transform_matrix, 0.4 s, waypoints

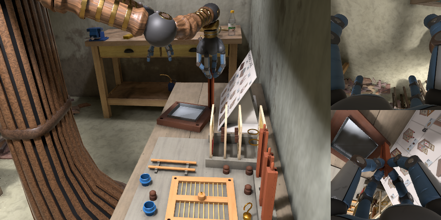R 680 189 213, 2 1 -100, 92 -38 1, 15, tips 0 -17 177, 18 0 178, 0 19 177, -17 0 177. L 365 939 106, 0 0 -100, 67 -74 0, 195, tips 0 110 179, 110 0 179, 0 -110 179, -110 0 179. Camera 584 -1123 673, -9 89 -44, 100 7 -7
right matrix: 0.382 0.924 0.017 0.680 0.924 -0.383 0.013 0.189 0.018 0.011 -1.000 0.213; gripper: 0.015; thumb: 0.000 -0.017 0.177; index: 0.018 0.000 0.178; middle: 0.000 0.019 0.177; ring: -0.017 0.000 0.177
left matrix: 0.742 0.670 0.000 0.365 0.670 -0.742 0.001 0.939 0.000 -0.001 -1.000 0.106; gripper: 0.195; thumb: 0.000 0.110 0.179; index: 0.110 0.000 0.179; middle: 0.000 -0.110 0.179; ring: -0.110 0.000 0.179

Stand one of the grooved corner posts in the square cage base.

right matrix: 0.382 0.924 0.011 0.678 0.924 -0.382 0.009 0.188 0.012 0.007 -1.000 0.189; gripper: 0.001; thumb: 0.000 0.013 0.157; index: -0.024 0.000 0.144; middle: 0.000 -0.023 0.145; ring: 0.024 0.000 0.145
left matrix: 0.742 0.670 -0.001 0.365 0.670 -0.742 0.001 0.939 0.000 -0.001 -1.000 0.106
